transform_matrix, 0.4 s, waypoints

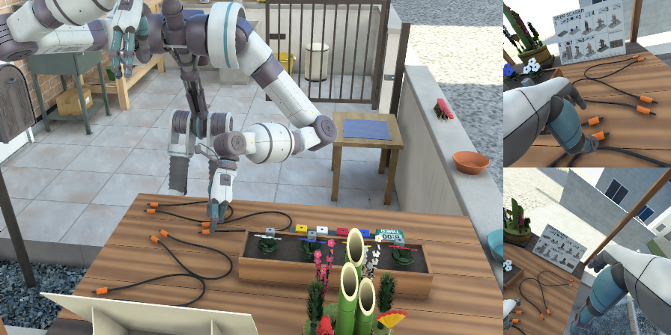R 598 69 566, 1 0 -100, 100 0 1, 119, tips 21 -14 152, 30 130 154, 6 130 155. L 552 228 46, 12 -28 -95, -93 -38 0, 45, tips 20 -13 152, 22 -103 153, 8 -54 93. Camera 1709 598 926, -85 -17 -50, -19 98 -2
right matrix: -0.001 1.000 0.006 0.598 1.000 0.001 -0.003 0.069 -0.003 0.006 -1.000 0.566; gripper: 0.119; thumb: 0.021 -0.014 0.152; index: 0.030 0.130 0.154; middle: 0.006 0.130 0.155
left matrix: 0.359 -0.926 0.118 0.552 -0.881 -0.378 -0.284 0.228 0.308 -0.002 -0.951 0.046; gripper: 0.045; thumb: 0.020 -0.013 0.152; index: 0.022 -0.103 0.153; middle: 0.008 -0.054 0.093

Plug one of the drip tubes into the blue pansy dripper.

right matrix: 0.000 1.000 0.001 0.598 1.000 0.000 0.000 0.069 0.000 0.001 -1.000 0.566
left matrix: 0.353 -0.929 0.114 0.571 -0.883 -0.371 -0.287 0.232 0.309 0.000 -0.951 0.042
